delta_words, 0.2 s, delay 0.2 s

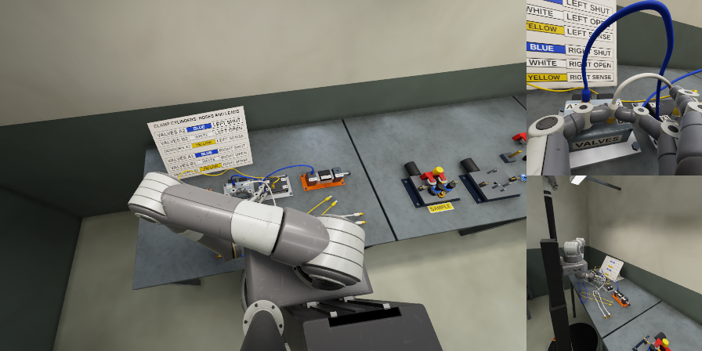R -91 902 405, 12 24 96, 99 -12 -9, 6, tips 0 -18 158, 30 94 176, 0 11 160, -30 101 174. Base. Head -7 62. Camera 977, 0 88 47, 100 0 0

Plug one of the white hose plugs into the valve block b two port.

R down 13 near 2 tipaway 0 close 6t500514492i500500500m500480487r500499500 E499500
